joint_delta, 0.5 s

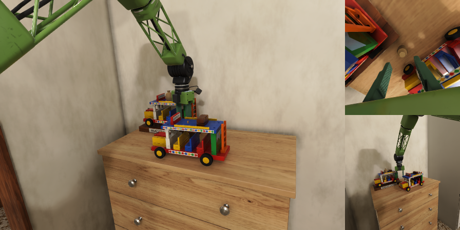R joints 3 51 86 0 44 24, 971 -53 102, -1 0 -100, -45 -89 1, 56. Torso joints 816. Base. Camera 144 -472 391, 83 48 -27, 48 -87 -8

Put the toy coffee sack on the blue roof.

R501519506503471528500
